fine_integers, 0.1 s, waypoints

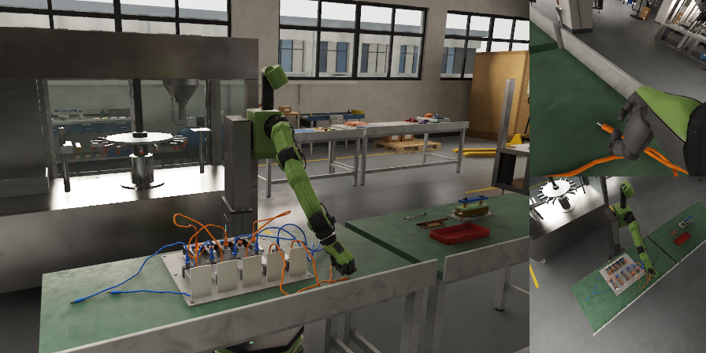R 144 -727 893, 14 27 -95, 50 -85 -16, 9, tips 17 30 106, 18 64 108, 7 43 75, -10 40 66. Base. Camera -547 -2064 1629, 26 93 -24, 96 -27 1
14362,-72662,89275,-28038,-7368,-3060,863,1744,2989,10633,1777,6381,10811,650,4322,7453,-993,4019,6637,0,0,0

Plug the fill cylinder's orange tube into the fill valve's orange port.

13773,-72976,88301,-28648,-6134,-3214,876,1734,2970,10675,1770,6384,10815,648,4327,7486,-991,4019,6647,32,0,7
